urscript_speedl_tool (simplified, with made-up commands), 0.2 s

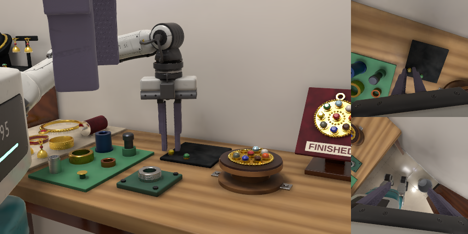R -63 28 301, 0 100 0, 5 0 -100, 128. L -20 298 912, 0 100 0, 100 0 -9, 20. Base. Camera 331, -1 24 97, 100 3 0

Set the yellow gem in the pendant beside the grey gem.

right: speedl(in_tool([0.000, 0.000, 0.000, 0.00, 0.00, 0.00]), a=5)
right: rq_move(0)
left: speedl(in_tool([0.001, -0.001, 0.031, 0.00, 0.00, 0.00]), a=5)
left: rq_move(215)
set_base([0.000, 0.000, 0.00])
